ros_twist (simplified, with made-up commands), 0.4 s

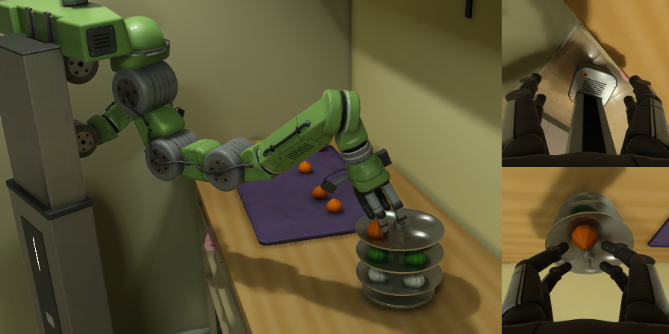R 301 -724 1039, 34 -15 -93, 41 91 0, 48, tips 18 -32 147, 18 32 146, -18 31 146, -18 -31 147. L 344 192 901, 0 0 -100, 31 -95 0, 126, tips 18 74 147, 18 -74 147, -18 -74 147, -18 74 147. Base. Camera -632 -1531 1663, 55 74 -38, 78 -62 -6

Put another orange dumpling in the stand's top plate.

right_twist: {linear: {x: 0.085, y: 0.146, z: 0.071}, angular: {x: 0.00, y: 0.00, z: 0.00}}
right_gripper: {position: 0.054}
right_thumb: {thumb_x: 0.000, thumb_y: -0.009, thumb_z: 0.000}
right_index: {index_x: 0.000, index_y: 0.008, index_z: 0.000}
right_middle: {middle_x: 0.000, middle_y: 0.007, middle_z: 0.000}
right_ring: {ring_x: 0.000, ring_y: -0.007, ring_z: 0.000}
left_twist: {linear: {x: 0.000, y: 0.000, z: 0.000}, angular: {x: 0.00, y: 0.00, z: 0.00}}
left_gripper: {position: 0.126}
left_thumb: {thumb_x: 0.000, thumb_y: 0.000, thumb_z: 0.000}
left_index: {index_x: 0.000, index_y: 0.000, index_z: 0.000}
left_middle: {middle_x: 0.000, middle_y: 0.000, middle_z: 0.000}
left_ring: {ring_x: 0.000, ring_y: 0.000, ring_z: 0.000}
cmd_vel: {linear: {x: 0.000, y: 0.000}, angular: {z: 0.000}}
